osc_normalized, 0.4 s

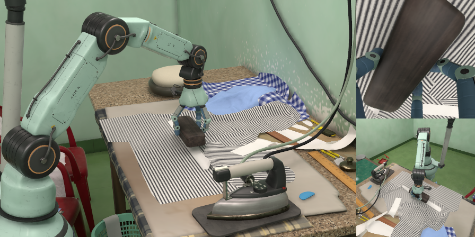R 487 244 47, 1 0 -100, 100 0 1, 59, tips 0 -60 146, 21 16 145, -21 16 144. Camera -3 -1497 799, 22 90 -37, 96 -26 -5

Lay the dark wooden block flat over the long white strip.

[0.004, 0.001, -0.140, 0.000, 0.000, 0.000, 0.38, 0.000, 0.000, 0.000, 0.000, 0.000, 0.000, 0.000, 0.000, 0.000]
